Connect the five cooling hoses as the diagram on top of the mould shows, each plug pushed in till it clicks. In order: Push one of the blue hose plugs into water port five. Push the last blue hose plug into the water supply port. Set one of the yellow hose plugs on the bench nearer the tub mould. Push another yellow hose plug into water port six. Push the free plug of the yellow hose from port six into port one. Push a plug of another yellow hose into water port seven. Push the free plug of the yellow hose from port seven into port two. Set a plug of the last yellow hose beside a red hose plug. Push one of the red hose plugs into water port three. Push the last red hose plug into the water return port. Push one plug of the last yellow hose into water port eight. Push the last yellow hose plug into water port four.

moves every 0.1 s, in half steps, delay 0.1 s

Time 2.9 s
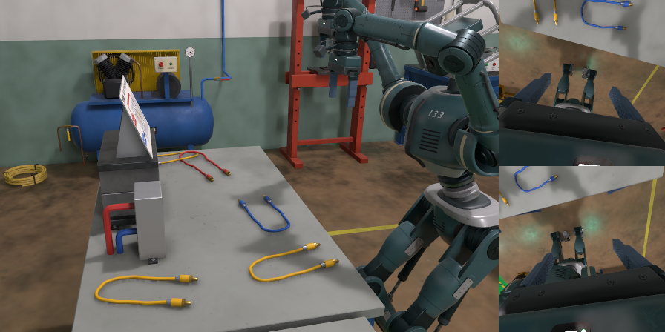C522 R569559635500600500477500597110e614537685 L568579566501600500476500597110e627538523

hold
R500494500 L500494500
R500482500e500482500 L500480500e500482500
R500464500e500464500 L500464500e500464500
R500454500e500456498 L500454500e500456500
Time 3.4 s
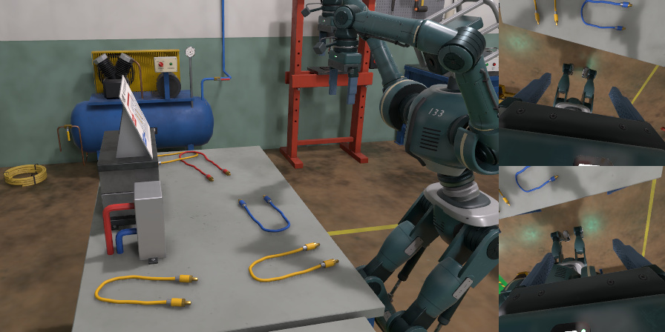C522 R569556635500600500477500597110e614535685 L568575566501600500476500597110e627536523

R500450500e501456496 L500452500e500458502
R500454500e500458498 L500454500e500458502
R500464500e500460502 L500464500e500458498
R500480500e499470508 L500480500e501466496
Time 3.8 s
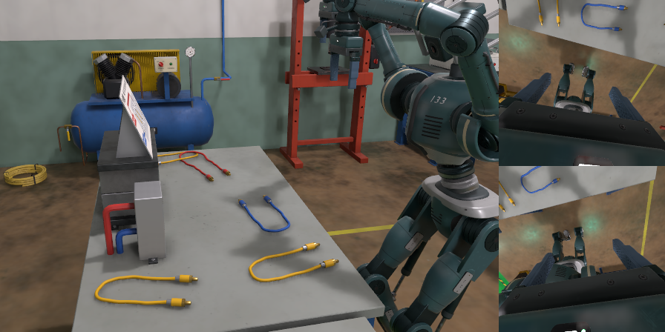C522 R569546635500600500477500597110e614526684 L568565566501600500476500597110e627527523

hold
hold
hold
hold
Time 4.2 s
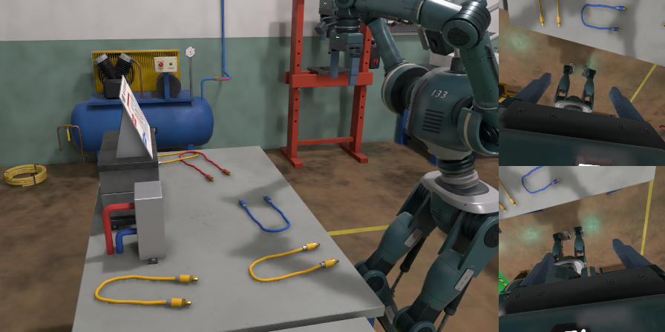C522 R569545635500600500477500597110e614522686 L568564566501600500476500597110e627523523

hold
B502498500
B508494500
B517489500
B525483499
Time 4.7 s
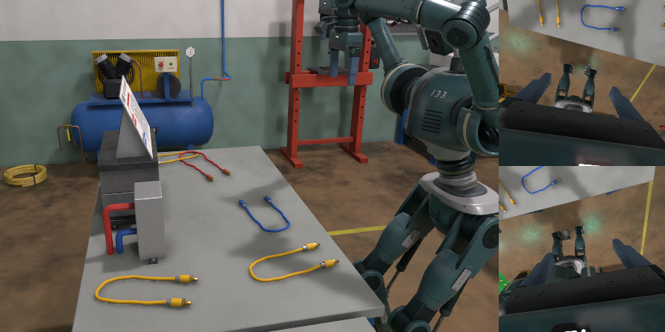C522 R568544635500600501477499597110e612522686 L567564566501600500476500597110e626523523

B533477499
R498502502 B539473499
B544470499
B548467499
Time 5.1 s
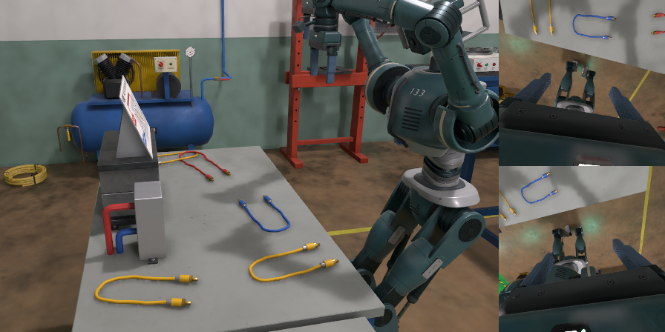C522 R552544642500600501477500597110e597522692 L551564573501600500476500597110e610523529

B550465499
B551464499
B551465499
B549466499
